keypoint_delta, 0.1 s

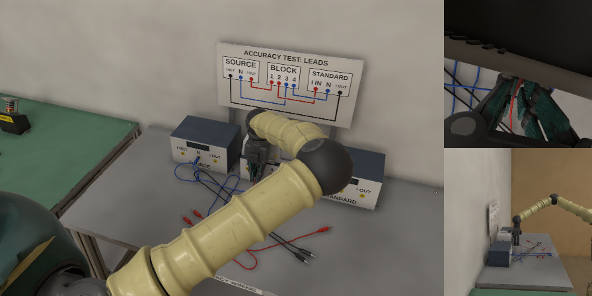R 94 908 1004, -1 100 -1, 93 0 -38, 11. Base. Camera 975, -2 61 79, 100 4 0

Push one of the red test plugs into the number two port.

R501500500478501508520501492 B500500500
